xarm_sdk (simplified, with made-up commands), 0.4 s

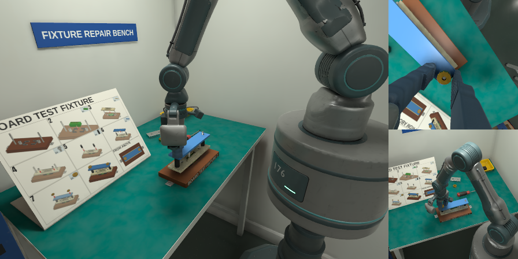R 448 -181 109, 1 0 -100, 31 95 1, 38. Base. Camera 589 408 483, -29 -85 -43, -95 32 0
arm.set_servo_cartesian([447.8, -180.8, 108.6, 179.6, 0.3, 161.7])
arm.set_gripper_position(363)
base.move(0.0, 0.0, 0.0)

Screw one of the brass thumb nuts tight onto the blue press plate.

arm.set_servo_cartesian([433.0, -186.9, 108.9, 180.0, 0.3, 216.3])
base.move(0.0, -0.1, 0.0)
